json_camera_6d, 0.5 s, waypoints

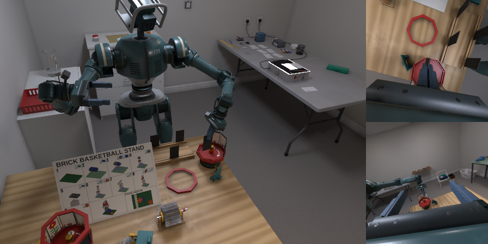R -281 -108 969, 98 -1 19, 15 61 -78, 110. L 130 76 1323, -35 84 41, -42 -54 73, 2. Base. Camera 1789, 3 -82 -57
{"right": {"position": [-0.281, -0.108, 0.969], "rotation": [0.108, -0.794, -0.598, 0.150, 0.607, -0.780], "gripper": 0.110}, "left": {"position": [0.130, 0.076, 1.323], "rotation": [-0.838, -0.086, -0.539, -0.418, -0.536, 0.734], "gripper": 0.002}, "base": [0.000, 0.000, 0.000]}

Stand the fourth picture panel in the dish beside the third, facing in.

{"right": {"position": [-0.281, -0.108, 0.969], "rotation": [0.108, -0.794, -0.598, 0.151, 0.607, -0.780], "gripper": 0.110}, "left": {"position": [0.193, 0.117, 1.331], "rotation": [-0.834, -0.074, -0.547, -0.433, -0.527, 0.731], "gripper": 0.000}, "base": [0.000, 0.000, 0.000]}
